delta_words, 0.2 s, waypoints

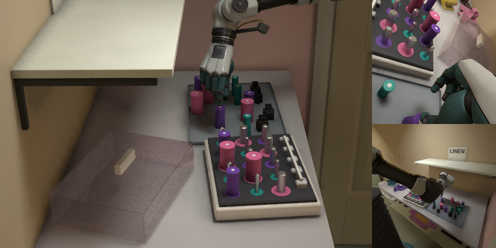R 78 717 1484, 0 100 0, -32 0 -95, 22, tips 15 21 124, 15 72 125, 6 43 74, -10 41 66, -21 39 60. Base. Camera 826, -1 47 88, 100 3 0

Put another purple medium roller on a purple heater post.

R left 4 down 16 away 24 ccw 1 open 1t500500500i500500500m500500500r500500499l500500500 B500500500
